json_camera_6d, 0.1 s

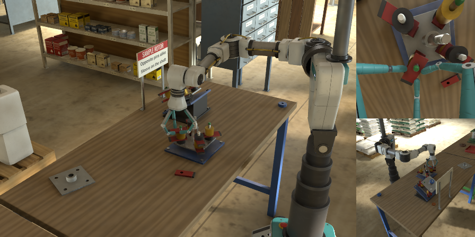R -7 81 1770, -2 89 46, 20 45 -87, 32, tips 0 -29 166, 16 12 165, -14 12 166. Base. Camera 988, -1 -88 -48
{"arm": {"position": [-0.007, 0.081, 1.770], "rotation": [0.979, -0.073, 0.192, 0.205, 0.451, -0.869], "gripper": 0.032, "thumb": [0.000, -0.029, 0.166], "index": [0.016, 0.012, 0.165], "middle": [-0.014, 0.012, 0.166]}, "base": [0.000, 0.000, 0.000]}

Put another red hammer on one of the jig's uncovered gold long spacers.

{"arm": {"position": [-0.007, 0.070, 1.765], "rotation": [0.979, -0.073, 0.192, 0.204, 0.454, -0.868], "gripper": 0.036, "thumb": [0.000, -0.031, 0.173], "index": [0.018, 0.013, 0.165], "middle": [-0.016, 0.013, 0.166]}, "base": [0.000, 0.000, 0.000]}
